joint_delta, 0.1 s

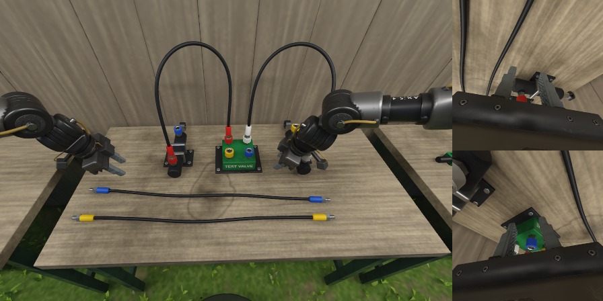R joints 95 37 -114 107 -49 -14 92, 570 -202 116, 32 23 -92, -86 46 -19, 40. L joints 101 53 -121 101 -46 6 60, 554 338 126, 21 -30 -93, 96 23 14, 40. Torso joints 761. Base. Camera 129 -3 656, 68 -2 -74, -3 -100 0

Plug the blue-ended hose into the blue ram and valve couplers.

R527490465507433535483500 L518469463480448486468500 T504 B500500500
